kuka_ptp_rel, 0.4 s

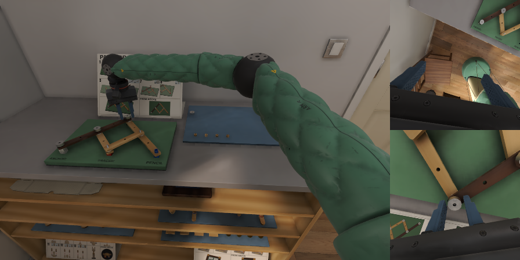R joints 98 2 -98 68 -80 86 -133, 867 210 66, 1 -1 -100, -29 96 -1, 34. L joints 169 67 -134 101 122 -116 30, 548 543 485, 0 0 -100, 0 -100 0, 110. Torso joints 538. Base. Head -6 34. Camera 150 -3 465, 82 -10 -57, -11 -99 1

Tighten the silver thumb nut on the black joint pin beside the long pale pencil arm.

R: PTP_REL {A1 0.26, A2 -0.13, A3 -0.43, A4 -0.21, A5 0.58, A6 -0.05, A7 12.70}
R: GRIP(0.2)
